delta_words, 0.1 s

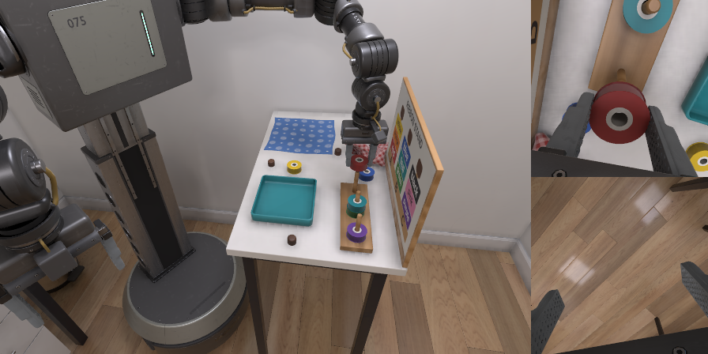R -298 403 257, 0 100 0, 68 0 73, 110. L 231 542 713, 0 100 0, -100 0 10, 48. Base. Camera 1451, -4 63 77, 100 6 0

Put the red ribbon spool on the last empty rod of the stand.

R away 1 tipaway 0 L down 13 near 5 tipaway 0 close 4 B500500500
